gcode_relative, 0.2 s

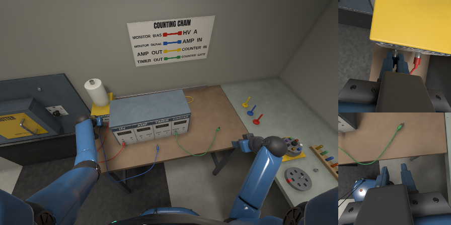R 438 -355 190, 49 14 -86, 26 -97 -1, 28. L 638 447 61, 46 9 -88, 19 -98 1, 12. Base. Head 0 52. Camera 96 -15 877, 62 1 -79, 0 -100 -1

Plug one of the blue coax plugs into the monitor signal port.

T2 G91 G1 X4.3 Y0.9 Z0.0 A0.0 B0.0 C0.0 S0.0
M100 (base) -0.3 -0.1 0.0
